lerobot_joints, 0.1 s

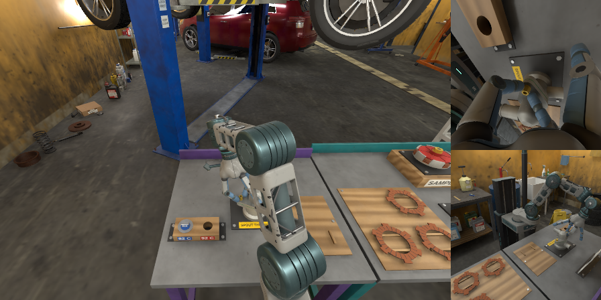R joints -2 -23 24 96 30 83 53, 512 82 963, -34 -23 -91, 55 -84 0, 17, tips 0 -18 157, 110 0 148, 0 18 156, -111 0 149. Torso joints 572. Base. Camera 27 159 1558, 79 -3 -61, -4 -100 0
{"j1.pos": -1.9, "j2.pos": -23.4, "j3.pos": 24.1, "j4.pos": 95.8, "j5.pos": 30.0, "j6.pos": 83.2, "j7.pos": 53.0, "grip.pos": 10, "thumb_x.pos": 0.0, "thumb_y.pos": -18.1, "thumb_z.pos": 156.6, "index_x.pos": 110.4, "index_y.pos": 0.0, "index_z.pos": 148.3, "middle_x.pos": 0.0, "middle_y.pos": 17.6, "middle_z.pos": 156.1, "ring_x.pos": -111.5, "ring_y.pos": 0.0, "ring_z.pos": 148.5, "t1.pos": 572.4, "forward.pos": 0.0, "left.pos": 0.0, "turn_left.pos": 0.0}

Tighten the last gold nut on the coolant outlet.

{"j1.pos": 1.8, "j2.pos": -35.5, "j3.pos": 21.4, "j4.pos": 100.1, "j5.pos": 39.0, "j6.pos": 76.5, "j7.pos": 30.4, "grip.pos": 12, "thumb_x.pos": 0.0, "thumb_y.pos": -18.8, "thumb_z.pos": 156.6, "index_x.pos": 110.6, "index_y.pos": 0.0, "index_z.pos": 148.1, "middle_x.pos": 0.0, "middle_y.pos": 19.0, "middle_z.pos": 156.3, "ring_x.pos": -110.9, "ring_y.pos": 0.0, "ring_z.pos": 148.6, "t1.pos": 572.7, "forward.pos": 0.0, "left.pos": 0.0, "turn_left.pos": 0.0}
